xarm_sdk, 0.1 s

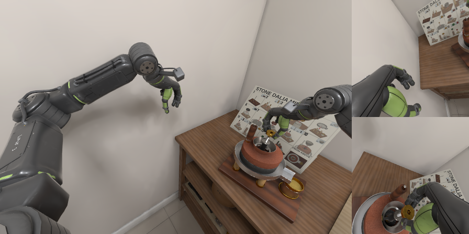R 635 -88 255, 0 -1 -100, 81 59 -1, 26, tips 15 25 124, 24 65 125, 6 67 125, -10 42 57, -22 41 52. L 516 280 327, -1 0 -100, -100 10 1, 40, tips 15 -19 125, 24 -74 125, 6 -74 125, -10 -40 66, -22 -39 59. Base. Head 28 36. Camera 102 42 621, 72 38 -58, 47 -89 0
right.set_servo_cartesian([635.3, -87.8, 254.6, -179.6, 0.3, 126.3])
right.set_gripper_position(234)
right.move_thumb(14.8, 24.8, 124.4)
right.move_index(24.1, 65.4, 125.2)
right.move_middle(6.5, 66.9, 125.5)
right.move_ring(-9.8, 42.3, 57.1)
right.move_little(-21.9, 41.1, 52.2)
left.set_servo_cartesian([516.2, 280.1, 326.7, 179.5, 0.2, -95.6])
left.set_gripper_position(352)
left.move_thumb(15.2, -19.2, 124.6)
left.move_index(23.7, -74.3, 125.2)
left.move_middle(6.3, -73.7, 124.7)
left.move_ring(-9.9, -40.2, 66.0)
left.move_little(-21.6, -39.2, 59.3)
base.move(0.0, 0.0, 0.0)
head.move(27.7, 35.6)

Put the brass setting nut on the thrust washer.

right.set_servo_cartesian([635.0, -85.9, 252.4, -179.3, 0.0, 126.3])
right.set_gripper_position(104)
right.move_thumb(14.8, 28.9, 123.4)
right.move_index(23.7, 62.7, 124.5)
right.move_middle(6.3, 63.4, 124.3)
right.move_ring(-9.9, 42.4, 58.2)
right.move_little(-20.9, 40.6, 53.7)
left.set_servo_cartesian([516.2, 280.1, 326.8, 179.6, 0.3, -95.6])
left.move_thumb(15.0, -19.1, 124.3)
left.move_index(23.7, -74.1, 125.1)
left.move_middle(6.3, -73.9, 124.8)
left.move_ring(-9.9, -40.1, 66.0)
left.move_little(-21.2, -39.0, 59.3)
base.move(0.1, 0.0, 0.0)
